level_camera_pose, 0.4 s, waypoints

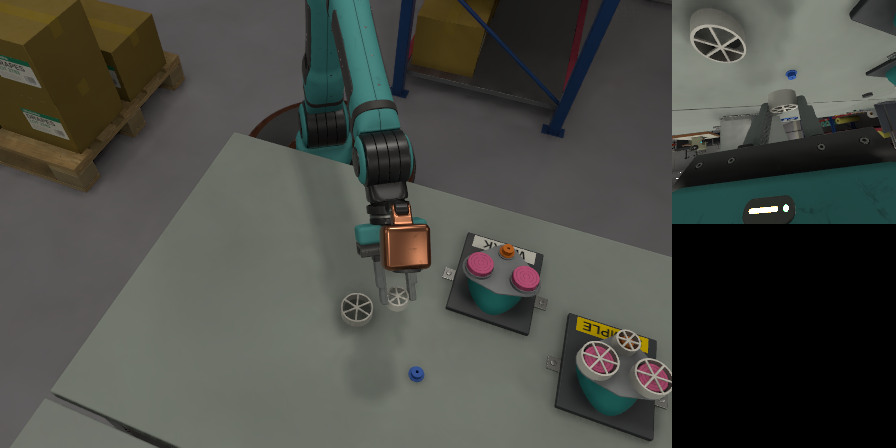R 104 780 433, 12 68 -72, 99 0 17, 36. Camera 884, 0 80 59, 100 0 0
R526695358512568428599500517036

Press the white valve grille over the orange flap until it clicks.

R561688376513568428598500518026
